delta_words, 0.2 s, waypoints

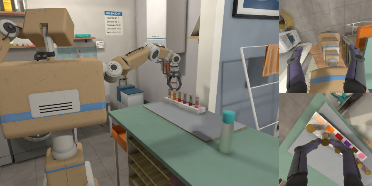R 254 374 1404, 6 99 16, 94 0 -35, 18, tips 0 -18 146, 0 17 146. L -610 216 1229, 0 100 0, 93 0 36, 126, tips 0 75 146, 0 -74 147. Base. Camera 501, -1 27 96, 100 2 0

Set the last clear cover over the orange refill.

R left 1 down 11 tipaway 0 close 15t500507498i500490497 L right 0 B500500500
